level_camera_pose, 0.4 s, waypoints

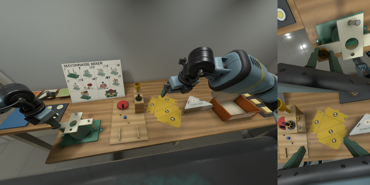R 178 331 342, -7 94 32, 97 -1 25, 109. L -425 442 226, 0 100 -1, 94 0 -34, 29. Base. Head -8 44. Camera 580, 0 69 72, 100 0 0
R544583335493594532597499525109 L394610306500600499594500466029 B500500500 E500500

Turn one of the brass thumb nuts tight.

R545583335 L394610307500600500535500406023
